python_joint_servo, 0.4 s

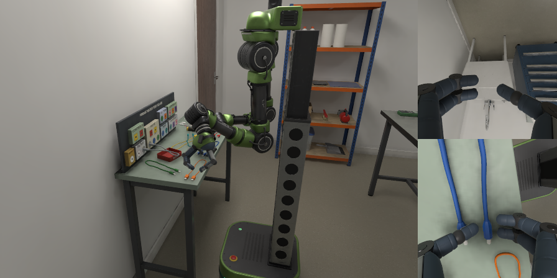R joints -47 -12 110 -35 -74 -118, 366 -9 860, 5 3 -100, -98 21 -4, 26, tips 0 -21 129, 12 21 130, -12 21 130. L joints 36 -13 136 -59 -115 -65, 253 519 1050, 13 58 -80, -98 21 -1, 27, tips 0 23 129, 12 -21 131, -12 -21 131. Torso joints 703. Base. Camera -30 1380 1544, 24 -90 -37, -97 -26 0
right.servo_j([-0.815, -0.218, 1.926, -0.619, -1.295, -2.058])
right.gripper.move(0.026)
right.move_thumb(0.000, -0.021, 0.129)
right.move_index(0.012, 0.021, 0.130)
right.move_middle(-0.012, 0.021, 0.130)
left.servo_j([0.624, -0.219, 2.381, -1.030, -2.005, -1.130])
left.gripper.move(0.027)
left.move_thumb(0.000, 0.023, 0.129)
left.move_index(0.012, -0.021, 0.131)
left.move_middle(-0.012, -0.021, 0.131)
torso.move(0.703)
base.move(0.000, 0.000, 0.000)

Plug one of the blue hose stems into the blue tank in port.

right.servo_j([-0.814, -0.219, 1.919, -0.618, -1.288, -2.055])
right.gripper.move(0.015)
right.move_thumb(0.000, -0.016, 0.129)
right.move_index(0.012, 0.016, 0.130)
right.move_middle(-0.012, 0.015, 0.130)
left.servo_j([0.623, -0.217, 2.381, -1.032, -2.006, -1.131])
left.move_thumb(0.000, 0.022, 0.129)
